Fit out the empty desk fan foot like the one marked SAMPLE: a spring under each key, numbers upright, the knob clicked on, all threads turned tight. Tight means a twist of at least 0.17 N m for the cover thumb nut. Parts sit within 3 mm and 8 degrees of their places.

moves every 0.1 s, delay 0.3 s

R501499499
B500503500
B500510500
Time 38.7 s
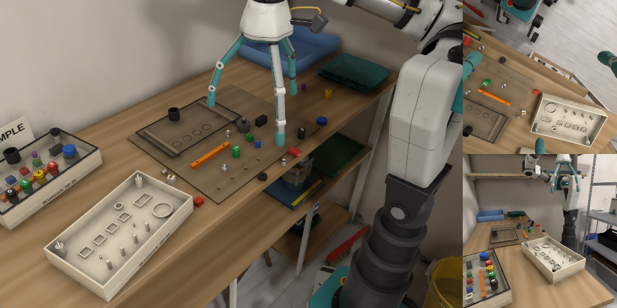C540 R516600402500600500430500429175t500404700i583548700m417548700e548560479

B499521500
B498533500
B498544500
B498553500
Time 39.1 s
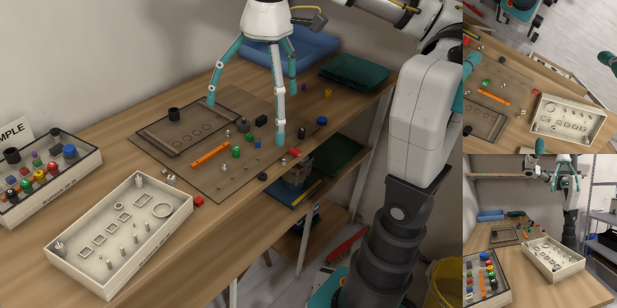C540 R515600401500600499430499429175t500404700i583548700m417548700e545560476

B498559499
B497564499
B497568500
B497570500
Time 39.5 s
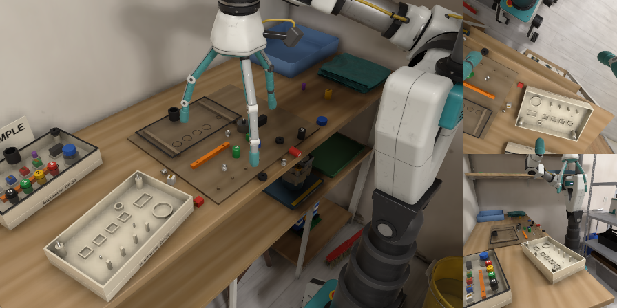C540 R500600384500600500430500429175t500404700i583548700m417548700e531560459

B497571500
B497570500
B497567500
B497562500
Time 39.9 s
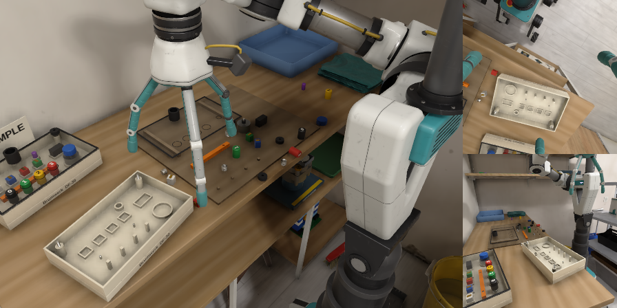C540 R481600363500600500430500429175t500404700i583548700m417548700e512560439

B497556500
B498548500
B499538499
B499528499
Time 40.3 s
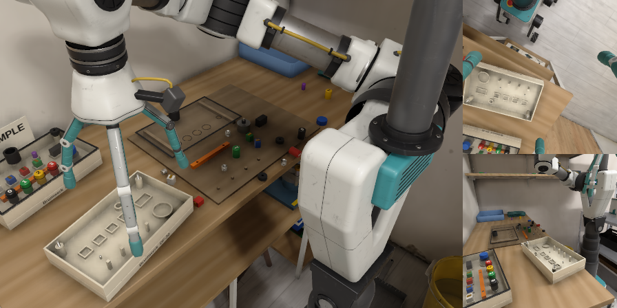C540 R463600343500600500430500429175t500404700i583548700m417548700e495560420

B499518500
hold
hold
hold
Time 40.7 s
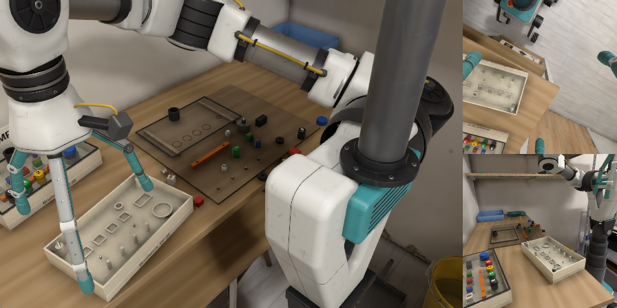C540 R454600334500600500430500429175t500404700i583548700m417548700e487560412

hold
hold
hold
hold
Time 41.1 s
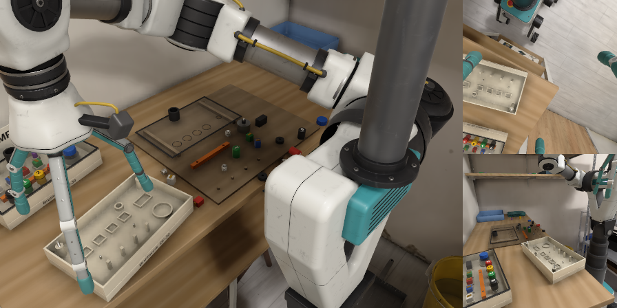C540 R455600335500600499430500429175t500404700i583548700m417548700e487560412

hold
hold
R501499501
R504499509500504500500t500506500i495497500m505497500e506494512
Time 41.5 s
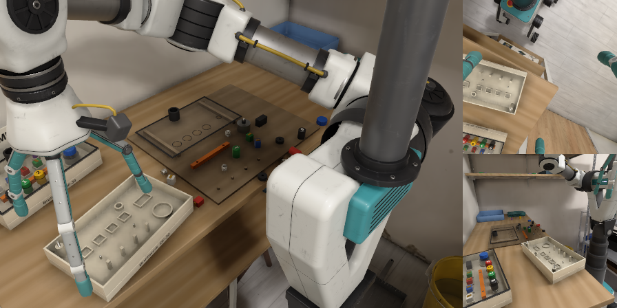C540 R454600334500600500430500429175t500404700i583548700m417548700e486560411

R508499519500508500500t500512500i490494500m510494500e514485524
R513502533500512500500t500512500i490494500m510494500e525475539
R517506545500514500500t500511500i491495500m509495500e534472550
R521511555500515500500t500511500i490495500m510495500e537483558
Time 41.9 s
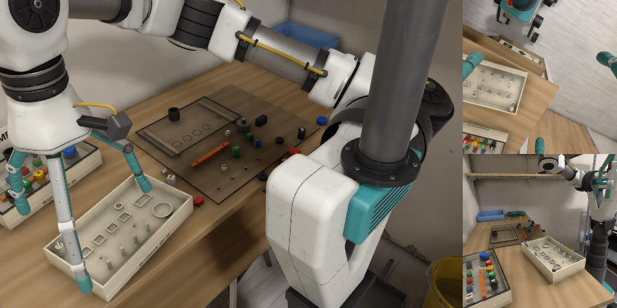C540 R455600336500600500428500431166t500411700i577545700m423545700e488558413

R523514561500516500500t500511500i490495500m509495500e537496560
R524517564500517499500t500511500i491495500m509495500e536509560
R524519565500518499500t500511500i491494500m509494500e538515559
R523520564500519499500t500511500i491494500m509494500e542517558
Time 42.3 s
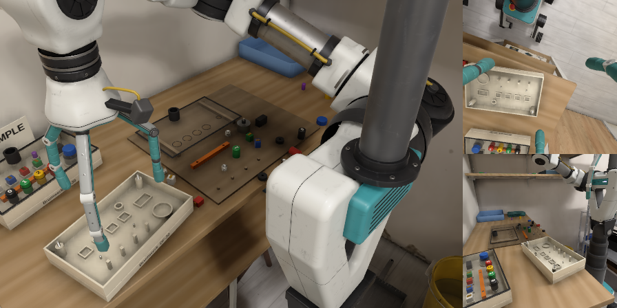C540 R461603352499600500418500443136t500426700i564538700m435538700e499552430

R523520564500519500500t500511500i490494500m510494500
R523521564501520500500t500511500i490494500m510495500
R523521563501520499500t500511500i490494500m510495500
R523521563501521499500t500512500i490494500m510494500
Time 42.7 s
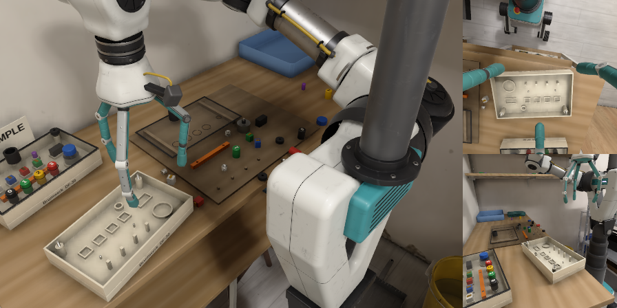C540 R469609373500600499408499461108t500441700i553530700m447530700e512556448

R522521562501522499500t500512500i490494500m510494500
R523522563501522499500t500512500i490494500m510494500e558520537
R523522562501522500500t500512500i489494500m510494500e561519533
R523522562500522500500t500505500i495498500m509495500e564520530
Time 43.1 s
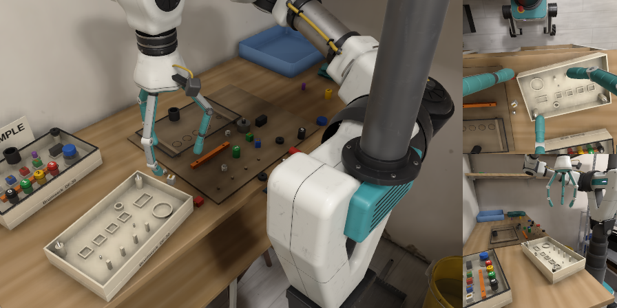C540 R476616394500600500401500483079t500456700i540523700m460523700e529563463

R522523562500522500500t500504500i495497500m505497500e563520525
R522523563500522500500t500504499i496498499m503498499
R522523563501522499500t500511497i487492497m511494497
R523523562501522499500t500502499i497498499m503498499
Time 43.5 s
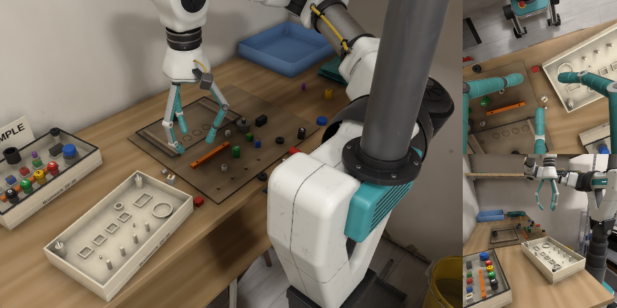C540 R484624414500600499400500508057t500466700i531518700m471517700e549569472

R522523562501522499500t500496501i502501501m498501501
R522524562501521500500
R522524562501521500500
R522524562501520500500e551513500
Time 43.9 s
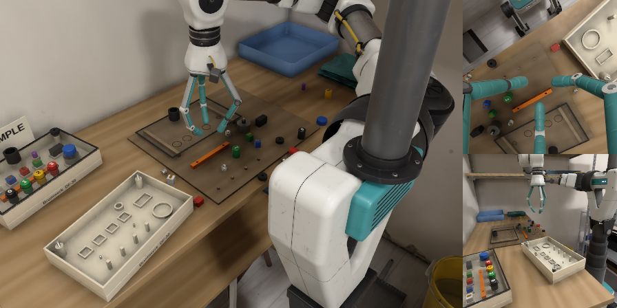C540 R492632434500600499405500532046t500470699i525514699m475514699e567576477

R522524562501520500500
R522525562501519500500
R522526562501519500500
R522526561501518500500
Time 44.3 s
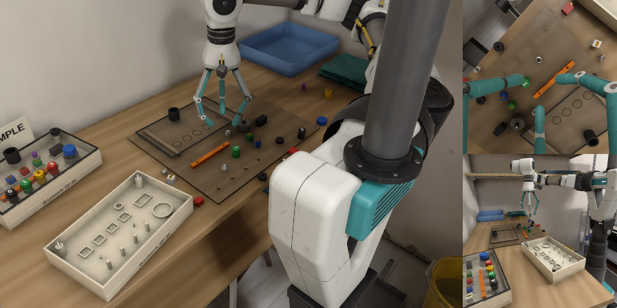C540 R499640455500600500415500552052t500468700i527516700m472516700e583581477

R521526559501517500500
R520525554501515500500
R517525547501514500500
R513524536501512500500
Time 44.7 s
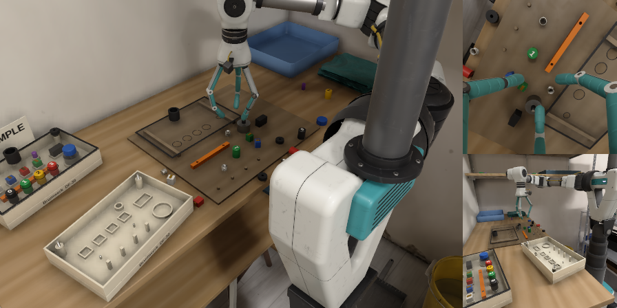C540 R506648475500600499427501568052t500468700i527516700m472516700e594585475

R509522524501510500500
R505515512
hold
hold
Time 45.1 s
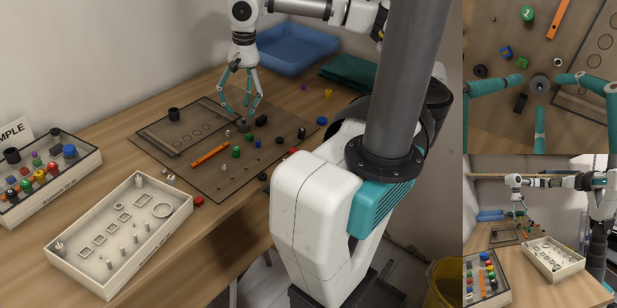C540 R511657488500600500438500578052t500468700i527516700m472516700e599588474

R500499499
hold
hold
hold
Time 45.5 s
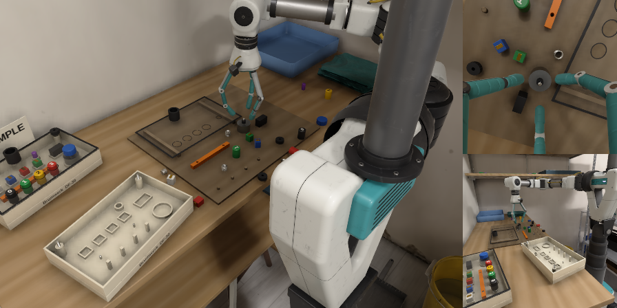C540 R512659490500600500440500580052t500468700i527516700m472516700e599588474

hold
R499497497
hold
R499497497
hold
R500498498
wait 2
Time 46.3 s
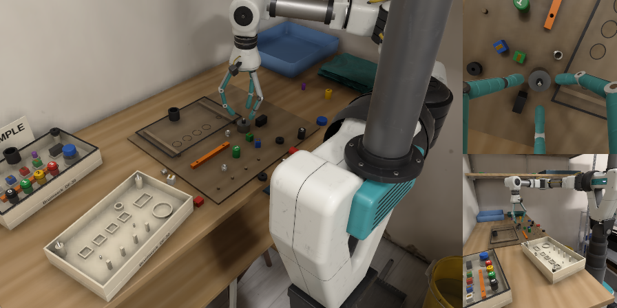C540 R512658489500600500440500580052t500468700i527516700m472516700e599588474

R501504498
R502511499
R502522499
R501530499
R501528498e500506500
R500521498
R500511498
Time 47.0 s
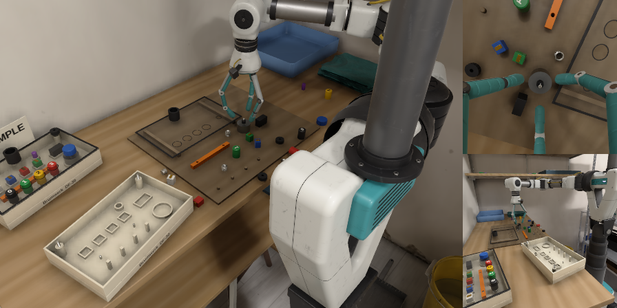C540 R512663489500600500440500580052t500468700i527516700m472516700e600590474

hold
hold
hold
hold
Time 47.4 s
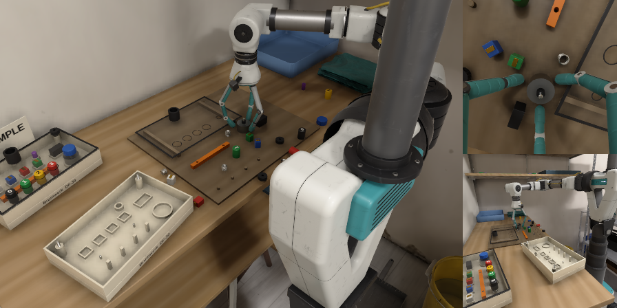C540 R512670489500600500440500580052t500468700i527516700m472516700e600591474

Rt500505500i495497500m505497500
hold
Rt500505500
Rt500505500i495498500m505497500
Rt500505500i495497500
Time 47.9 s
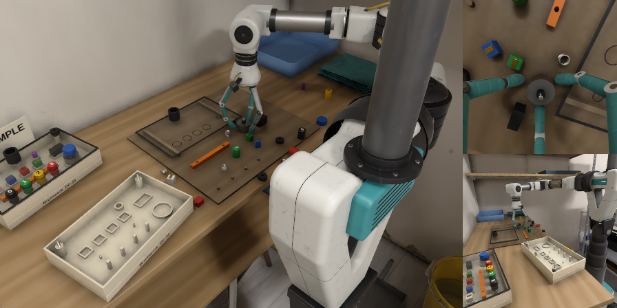C540 R512670489500600500440500580046t500470700i525514700m474515700e600591474

Rt500505500i499500500m501500500
Rt500502499i497498499m504498499
Rt500506498i491495497m510495497
Rt500507498i487492496m513492496
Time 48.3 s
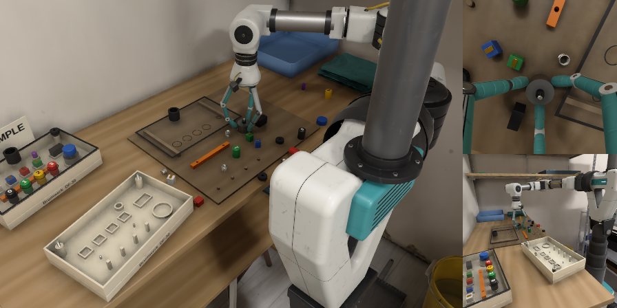C540 R512670489500600500440500580037t500476700i522512700m478512700e600591474

Rt500508498i488493496m512493496
R499494498500501500500
R498484496i489495497m511495497
R493477487500503500500
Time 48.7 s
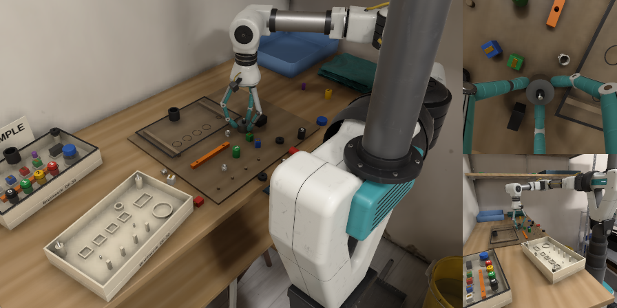C540 R512670489500600500440500580035t500477699i521512699m479512699e600591474

R486475473500505500500
R479478458500508500500
R472482448500510500500
R468484441500512500500
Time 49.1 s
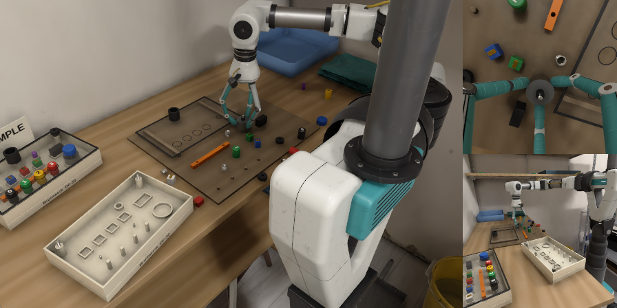C540 R510665486500600500442500581035t500477699i521512699m479512699e598590474

R466486439500513500500e463496506
R466488437500513500500e460494505
R467489437500513499500
R467490436499514500500
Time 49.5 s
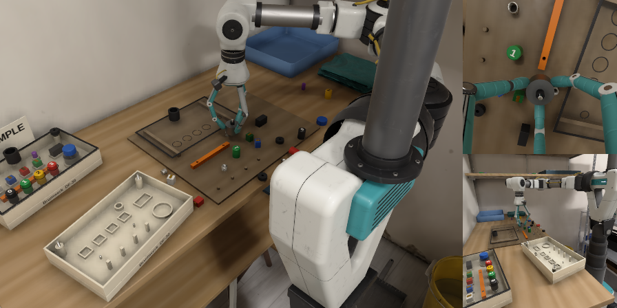C540 R501660470500600500452500588035t500477699i521512699m479512699e589589476

R466491437499515500500
R466492437499515500500
R466493437500515500500
R466494436500514500500e442495491
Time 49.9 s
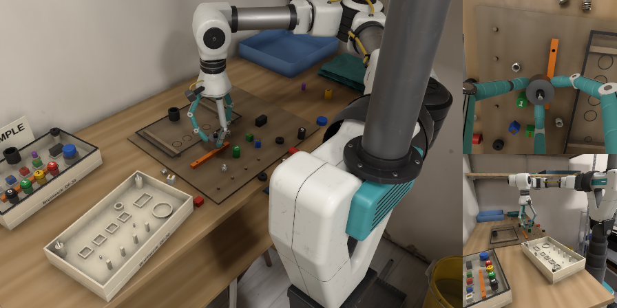C540 R489657450500600500466500594035t500477699i521512699m479512699e573587478

R466495436500514500500
R466497437500514500500
R467499437500513501500
R468500441500512501500
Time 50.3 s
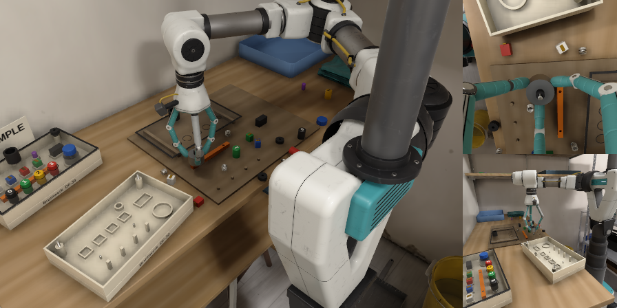C540 R478655431501600500481500598035t500477699i521512699m479512699e553585475

R471502446500511501500
R477507456500510500500
R484513469500508500500
R491514481
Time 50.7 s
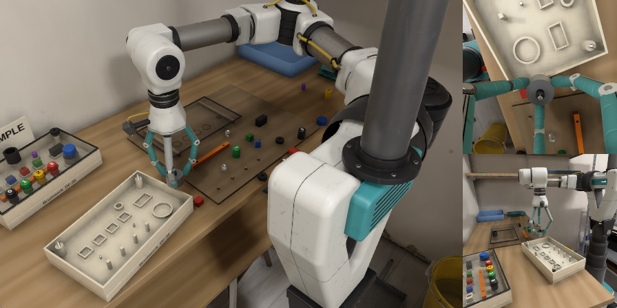C540 R467655412500600500495500600035t500477699i521512699m479512699e534585469

hold
hold
R500500498
hold
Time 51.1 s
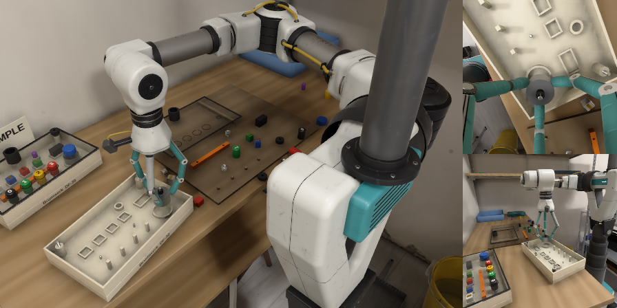C540 R463659404501600500502500600035t500477699i521512699m479512699e526587465

hold
Rt500507498i488495496m512495496
R500500499
R500502499
R500504498500500501500
R499506498
R500506498499500502500
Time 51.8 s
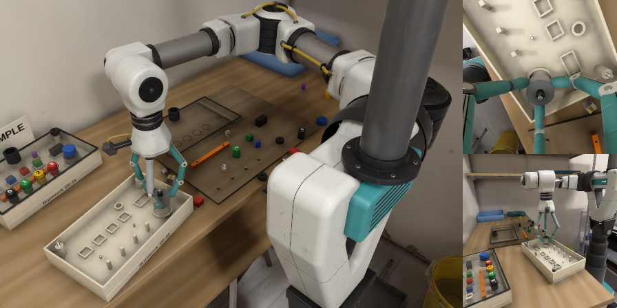C540 R463660404500600500502500600035t500477699i521512699m479512699e526588465

R500506498
R500504498
R500502498500500500500
hold
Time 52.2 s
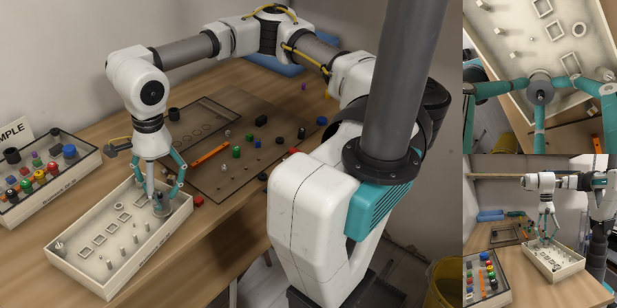C540 R462662404499600499502501600035t500477699i521512699m479512699e527589466

hold
hold
hold
R500500498
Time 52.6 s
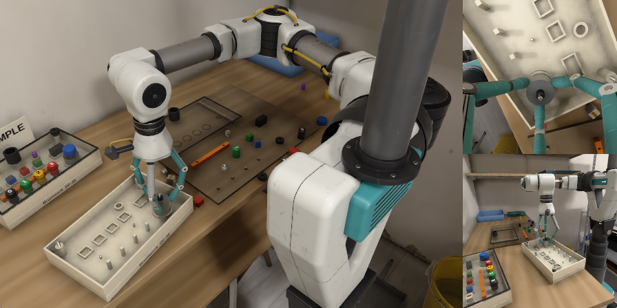C540 R462663404499600499502501600035t500477699i521512699m479512699e527589466

hold
R500502498
R500503499
R500505499
R500506499
R500506499
R500505498
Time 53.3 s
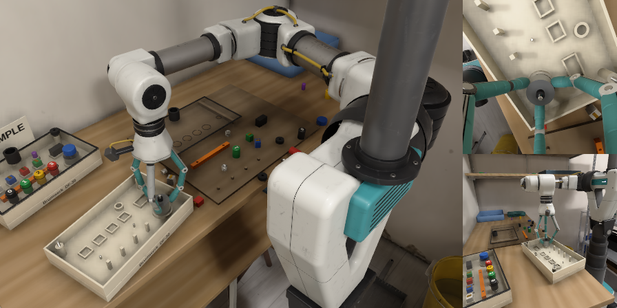C540 R462664404499600499502501600035t500477699i521512699m479512699e527590466

R500503498
hold
hold
Rt500506499i489494497m513495497
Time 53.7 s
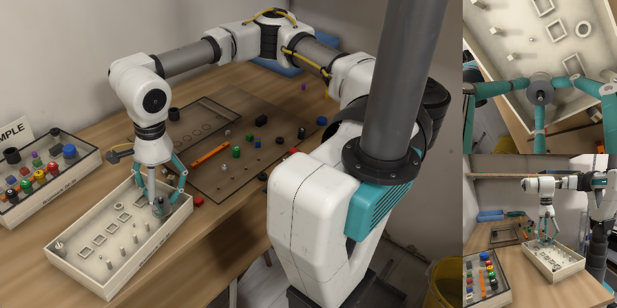C540 R462666404499600499502501600035t500477699i520513699m478512699e527591466

hold
hold
Rt500503499i494497498m506497498
Rt500500499i499500500m500499500
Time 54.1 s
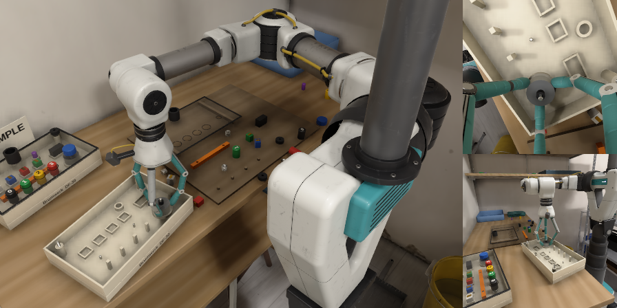C540 R462666404499600499502501600035t500478699i521513699m479513699e527591466

Rt500499500i501500500m499500500
Rt500498500i501501500m499501500
Rt500498500i502501500m499501500
Rt500497500i502501500m498501500
R500500499t500497500i502501500m498501500
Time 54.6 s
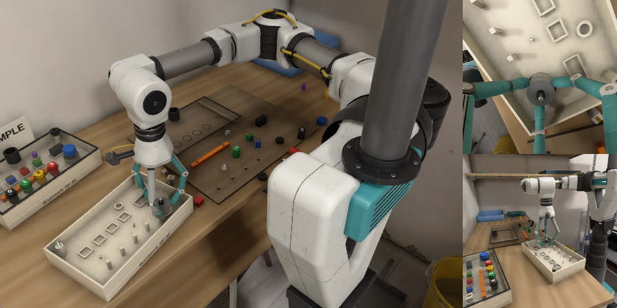C540 R462666404499600499502501600038t500476699i522514700m477513700e527591466

Rt500497501i502501500
hold
R500499499t500498501i501500500
R500493499t500499500i501500500
R500482499
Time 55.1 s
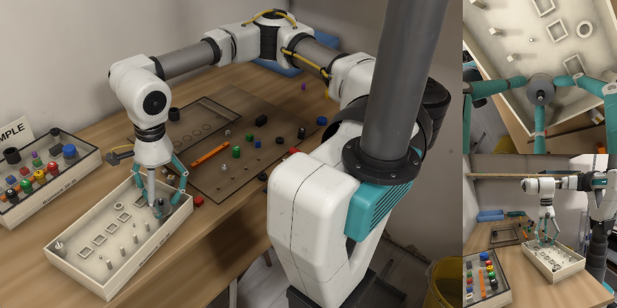C540 R462666404499600499502501600046t500471700i525515700m474515700e527591466

R504472504500503500500
R510466514500509500500e519480510
R520469528500517500500
R529477543500525500500
R536485553500531500500
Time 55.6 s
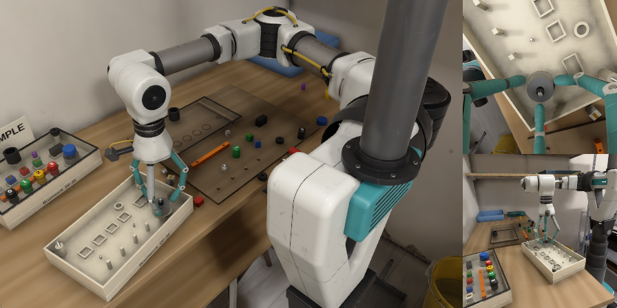C540 R463661404499600499504501600047t500471700i525515700m474515700e529588467

R540491558500536499500
R541494560500539499500
R542496560500542499500
R541497560500544499500
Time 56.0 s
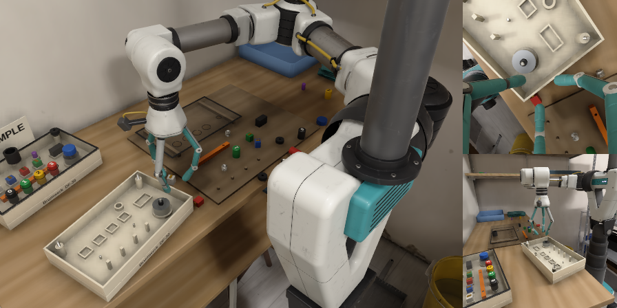C540 R472654418498600499530501595047t500471700i526515700m474515700e546585474

R541498560500546499500e569499507
R541499560500547499500
R541499560500548499500
R541500560500548499500
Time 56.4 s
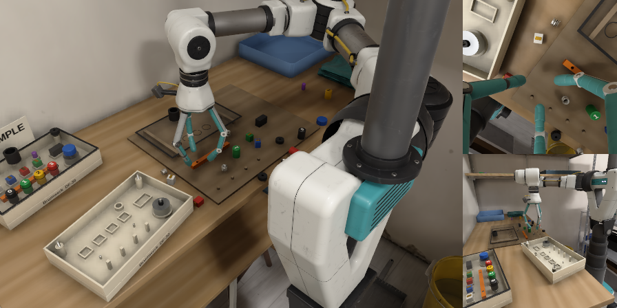C540 R485653437498600499570502572047t500471700i526515700m474515700e568585477

R541501560500548499500
R541502560501547499500
R541502560501546499500
R541503560501545499500e545500489
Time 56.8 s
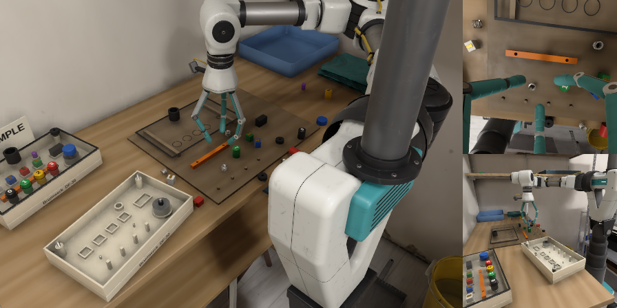C540 R499653457499600499596502527047t500471700i526515700m474515700e588586476

R541505559500543499500
R539506556500540499500
R535508551501537499500
R529511542501532499500
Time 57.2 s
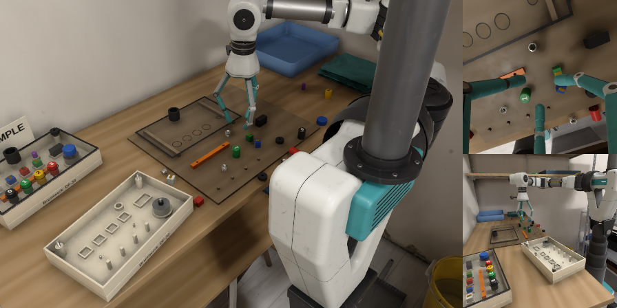C540 R512654476499600499597501476047t500471700i526515700m474515700e603586473

R521514530501526499500
R513514518501518500500
hold
hold
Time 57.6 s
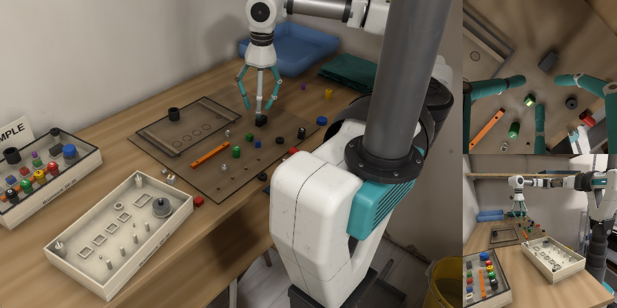C540 R524658492500600499580500440047t500471700i526515700m474515700e610587470

hold
R500499499
hold
Ri500499500m501499500
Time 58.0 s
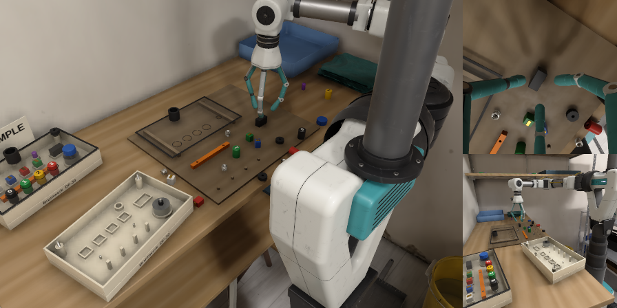C540 R526661496500600500572500430047t500471700i526515700m474515700e612588470

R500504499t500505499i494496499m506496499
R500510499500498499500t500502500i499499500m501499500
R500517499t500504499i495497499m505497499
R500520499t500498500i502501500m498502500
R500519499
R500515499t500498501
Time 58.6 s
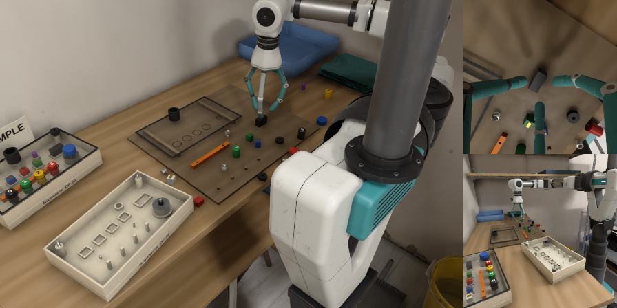C540 R526663496500600500572500431040t500473699i523513699m477513699e611589470

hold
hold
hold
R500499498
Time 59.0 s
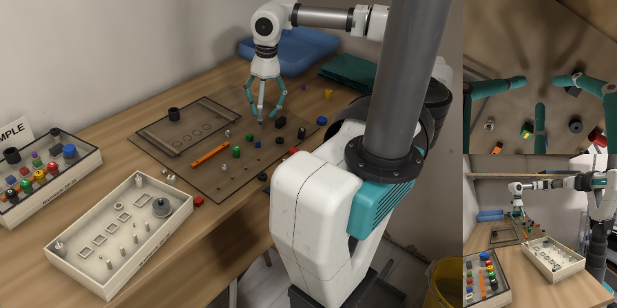C540 R526669496501600500573499432043t500472699i524514699m476514699e611590470

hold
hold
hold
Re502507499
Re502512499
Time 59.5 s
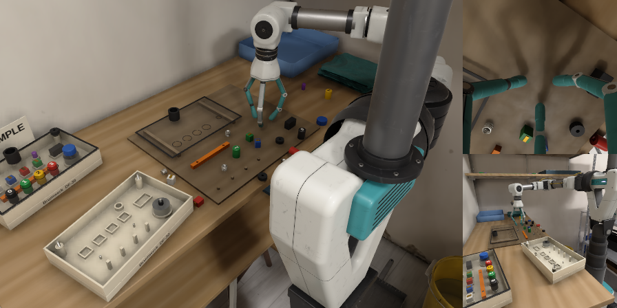C540 R526670496501600500573499432043t500472700i524514699m476514699e611590470

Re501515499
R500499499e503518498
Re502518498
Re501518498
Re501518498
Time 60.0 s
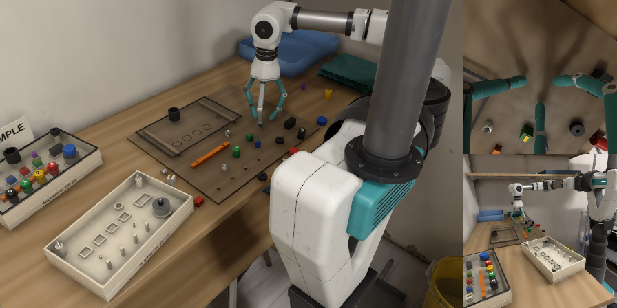C540 R526670496501600500573499432043t500472700i524514699m476514699e611594470

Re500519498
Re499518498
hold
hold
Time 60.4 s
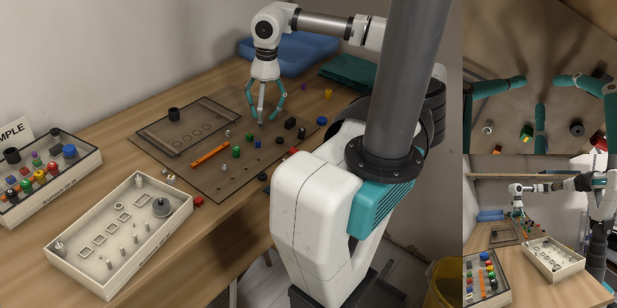C540 R526670496500600500573500432043t500472700i524514699m476514699e611600469

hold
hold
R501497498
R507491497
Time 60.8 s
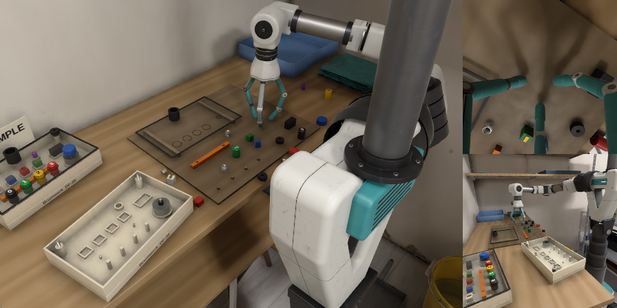C540 R526670496500600500573500432043t500472700i524514699m476514699e611603469

R516484496
R529478495
R539475494500499501500
R545475493
R545479493
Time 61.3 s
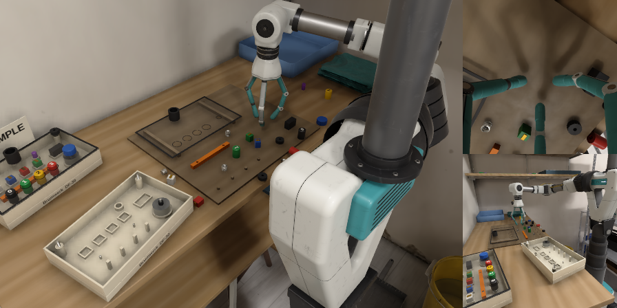C540 R529667496501600500573499432043t500472700i524514699m476514699e614601468

R537488494
R527498495
R516502497
hold
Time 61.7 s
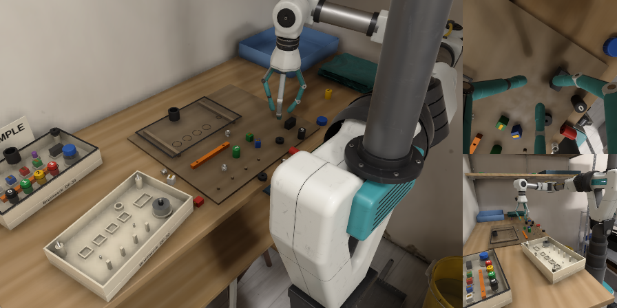C540 R543660494500600500574500432043t500472700i524514699m476514699e627594461

hold
hold
hold
R500505498500499500500
